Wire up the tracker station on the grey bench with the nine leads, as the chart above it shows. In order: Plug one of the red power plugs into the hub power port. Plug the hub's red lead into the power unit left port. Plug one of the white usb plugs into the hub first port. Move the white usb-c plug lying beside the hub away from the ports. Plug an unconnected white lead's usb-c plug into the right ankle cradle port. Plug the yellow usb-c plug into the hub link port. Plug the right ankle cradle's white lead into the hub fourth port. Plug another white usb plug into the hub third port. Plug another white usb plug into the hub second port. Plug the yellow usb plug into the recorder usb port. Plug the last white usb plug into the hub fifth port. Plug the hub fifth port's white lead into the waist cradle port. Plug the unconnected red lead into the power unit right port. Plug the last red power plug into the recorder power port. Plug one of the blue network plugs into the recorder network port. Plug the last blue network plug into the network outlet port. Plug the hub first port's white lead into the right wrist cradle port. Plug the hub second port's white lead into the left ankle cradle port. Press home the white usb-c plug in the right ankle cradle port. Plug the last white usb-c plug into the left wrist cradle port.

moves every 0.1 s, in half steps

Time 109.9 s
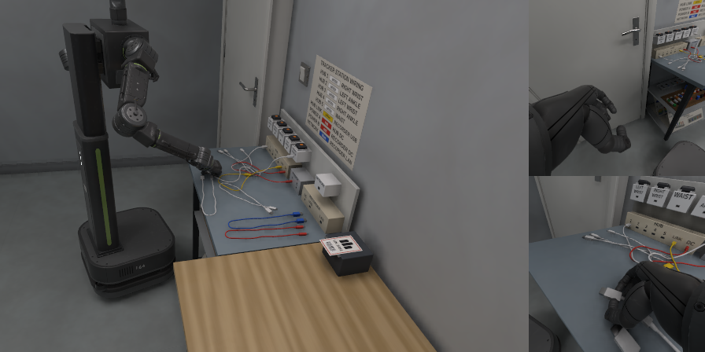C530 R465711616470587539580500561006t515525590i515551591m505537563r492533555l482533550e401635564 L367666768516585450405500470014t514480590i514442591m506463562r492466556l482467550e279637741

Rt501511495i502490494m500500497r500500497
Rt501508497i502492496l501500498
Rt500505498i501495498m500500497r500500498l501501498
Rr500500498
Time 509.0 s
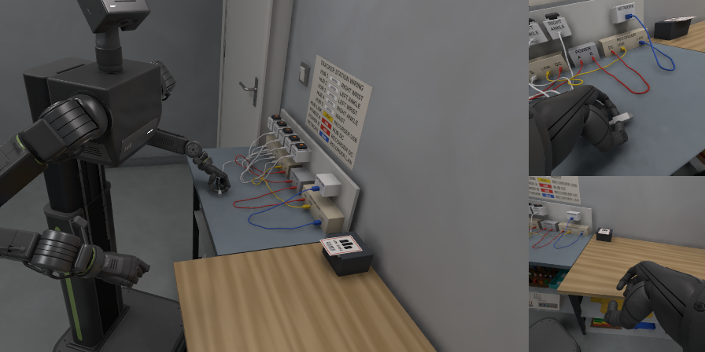C530 R442666416500585553600499501011t514522591i515556591m505536562r492534555l482533550e350637415 L481708574511587453403500476002t515472590i517452592m506462553r492465548l482465543e382649589

L512420561500456500500r500499499
L511426586500450500500t501488494i499512492
L509438602500448500500t502486493i502514491
L508450613500446500500t503483491i503516489
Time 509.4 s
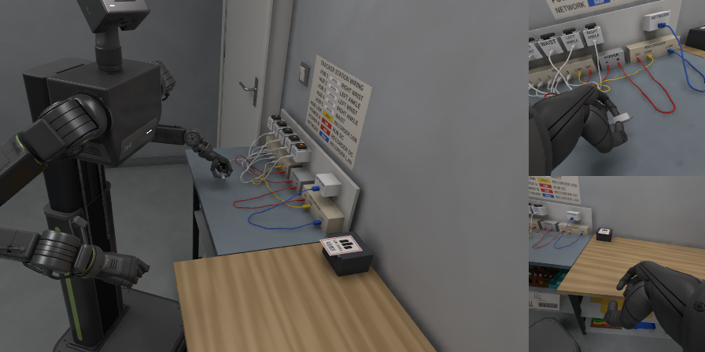C530 R442666416500585553600499501011t514522591i515556591m505536562r492534555l482533550e350637416 L483696585522587457411500454003t514472590i516452592m506462553r492464547l482465543e379650584

L507458618500444500500t503481489i503518487
L507462620501444498500t504479487i504519485
L507464620500444500500t504479486i504520484
L507466620500444500500
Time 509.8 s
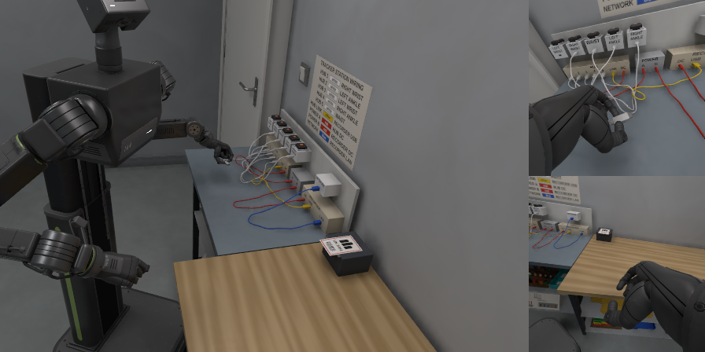C530 R442666416500585553600499501011t514522591i515556591m505536562r492534555l482533550e350637416 L484690601532587463426500433003t514472590i516452592m506462553r492464547l482465543e381653580

L507468620500444500500e532520514
L506472622500446500500e536516525
L508474623503448500500e535506544
L509476624503450500500e537502550
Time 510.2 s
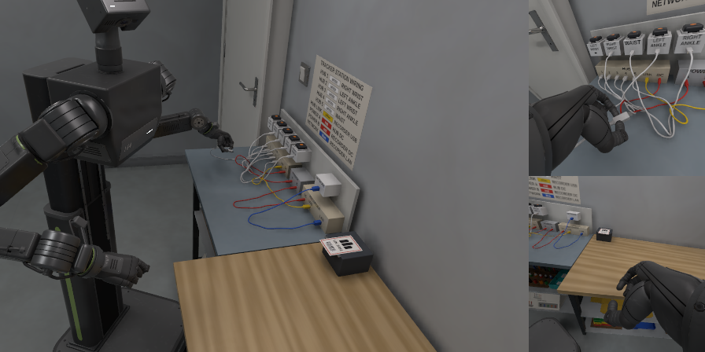C530 R442666416500585553600499501011t514522591i515556591m505536562r492534555l482533550e350637416 L485685622542587475450499413002t515472590i516452592m506462553r492464547l482465543e386655583

L510480623503452500500e543504550
L510484623502454501500
L512486624502456501500
L512488624502456501500
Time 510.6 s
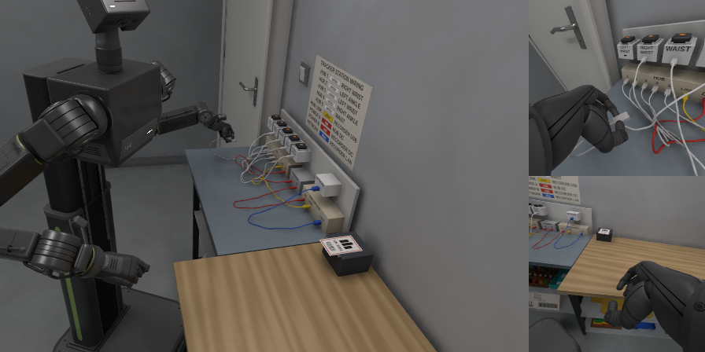C530 R442666416500585553600499501011t514522591i515556591m505536562r492534555l482533550e350637416 L486682638546587485470499405002t515472590i516452592m506462553r492464547l482465543e393656591

L512488624500456500500
L515490624500456500500
L522490621502456501500
L539490614503458500500e596498549
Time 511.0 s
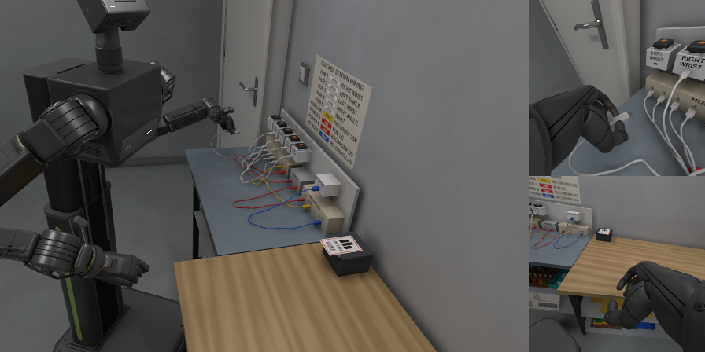C530 R442666416500585553600499501011t514522591i515556591m505536562r492534555l482533550e350637415 L488681658549587495492499400002t515472590i516452592m506462553r492464547l482465543e404658597

L559492604502460501500e607492550
L582494584502462501500e620488547
L601498566502466501500
L614500548503468500500e642486524
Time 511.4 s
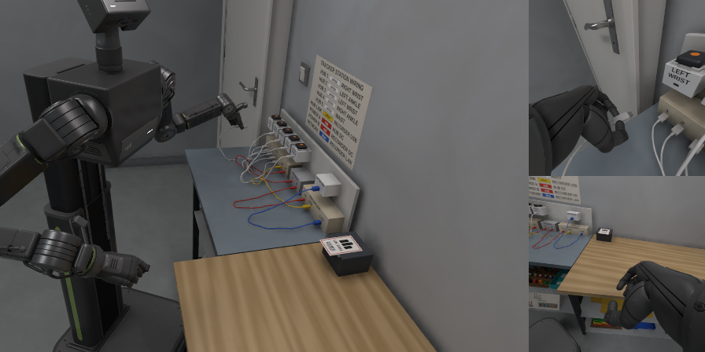C530 R442666416500585553600499501011t514522591i515556591m505536562r492534555l482533550e350637416 L497680674548587505513499401002t516472590i516452592m506462553r492464547l482465543e422657604

L620500537503472500500e644480515
L610500527502478501500
L593500522502484501500
L565498516
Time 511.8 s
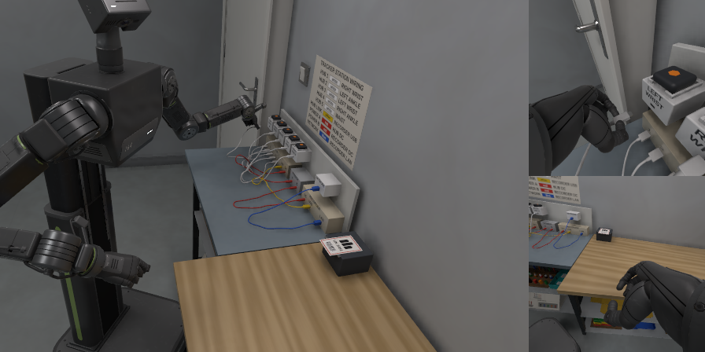C530 R443666416500585553600500501011t514522591i515556591m505536562r492534555l482533550e350637416 L514681680547587512527499404002t516472590i516452592m506462553r492464547l482465543e442653607

L542498511
hold
L509498502t501480487i504519486
Lt500485491i503515490m500500499r499499499
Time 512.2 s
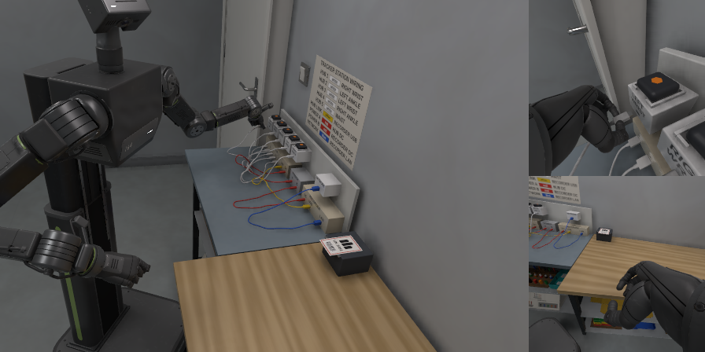C530 R442666416500585553600500501011t514522591i515556591m505536562r492534555l482533550e350637416 L521681682546588514530500405002t516472590i516452592m506462553r492464547l482465543e447651607

Lt499490494i502511493l500499499
Li502510494
Lt500490495
Ll500501501
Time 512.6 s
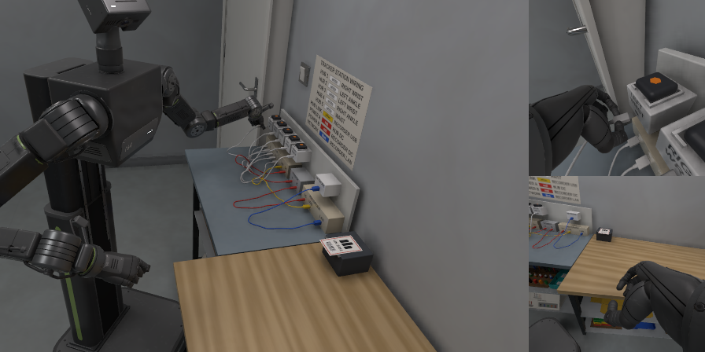C530 R442666416500585553600500501011t514522591i515556591m505536562r492534555l482533550e350637415 L521681682546588514530500405002t514472590i517452592m506462552r491463546l481464542e448651607

hold
hold
L497498498
hold
